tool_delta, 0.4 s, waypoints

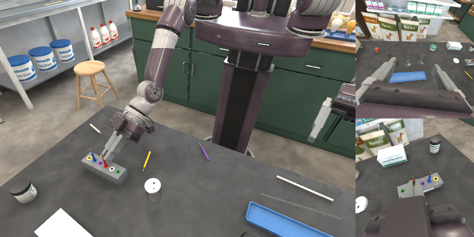R -198 471 389, -53 56 -64, -77 0 63, 5. L 317 293 265, -54 49 -68, -77 4 64, 94. Camera 542, 1 65 76, 100 -1 0

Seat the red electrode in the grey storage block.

R492500505500500500495 L500500500
